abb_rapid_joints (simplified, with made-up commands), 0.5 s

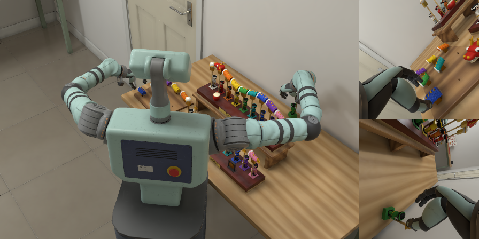R joints 38 71 -27 74 105 -65 -50, 567 -487 129, 32 -36 -88, 53 84 -15, 39, tips 12 13 105, 20 65 105, 6 65 105. L joints 61 51 -58 61 124 -45 -37, 639 226 84, 16 -18 -97, -64 73 -24, 43, tips 12 -11 104, 20 -67 105, 6 -67 105. Torso joints 297. Base. Camera -1017 -225 1381, 74 11 -67, 14 -99 -2
T_ROB_R: MoveAbsJ [38.5,70.8,-27.2,73.9,105.2,-65.3,-50.5], v10, fine, tool0;
T_ROB_R: g_MoveTo 39.3;
T_ROB_R: Set_thumb [12.3,13.4,104.6];
T_ROB_R: Set_index [20.4,65.4,105.2];
T_ROB_R: Set_middle [5.6,65.2,105.3];
T_ROB_L: MoveAbsJ [60.7,50.6,-58.3,61.5,124.3,-44.6,-36.6], v10, fine, tool0;
T_ROB_L: g_MoveTo 43.4;
T_ROB_L: Set_thumb [12.2,-11.3,104.3];
T_ROB_L: Set_index [20.1,-67.2,105.3];
T_ROB_L: Set_middle [5.5,-67.5,105.4];
Set_torso [297.2];
Set_base [0.0,0.0,0.0];

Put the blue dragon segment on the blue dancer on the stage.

T_ROB_R: MoveAbsJ [37.2,69.9,-27.0,73.0,104.6,-64.0,-53.3], v30, fine, tool0;
T_ROB_R: g_MoveTo 39.0;
T_ROB_R: Set_thumb [12.4,13.4,104.6];
T_ROB_R: Set_index [20.3,65.4,105.9];
T_ROB_R: Set_middle [5.5,65.4,105.4];
T_ROB_L: MoveAbsJ [60.7,50.6,-58.3,61.6,124.3,-44.6,-36.6], v10, fine, tool0;
T_ROB_L: g_MoveTo 43.6;
T_ROB_L: Set_thumb [12.3,-11.2,104.3];
T_ROB_L: Set_index [20.1,-66.8,105.3];
Set_base [-0.1,0.0,0.0];
